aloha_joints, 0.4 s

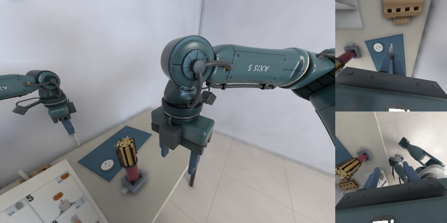R joints 117 29 -83 122 -59 94 141, 287 -63 304, 0 1 -100, -71 -70 0, 64. L joints 116 44 -118 73 -70 87 -35, 546 332 231, 0 0 -100, 85 53 0, 10. Torso joints 316. Base. Head -9 29. Camera 119 -13 529, 86 -13 -49, -15 -99 0
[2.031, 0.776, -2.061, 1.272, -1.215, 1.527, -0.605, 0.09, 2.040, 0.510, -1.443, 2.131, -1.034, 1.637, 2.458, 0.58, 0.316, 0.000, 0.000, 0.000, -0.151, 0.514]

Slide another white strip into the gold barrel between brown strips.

[2.121, 0.590, -2.092, 1.249, -1.082, 1.547, 0.271, 0.00, 2.040, 0.510, -1.442, 2.130, -1.033, 1.637, 2.458, 0.58, 0.316, 0.000, 0.000, 0.000, -0.151, 0.514]
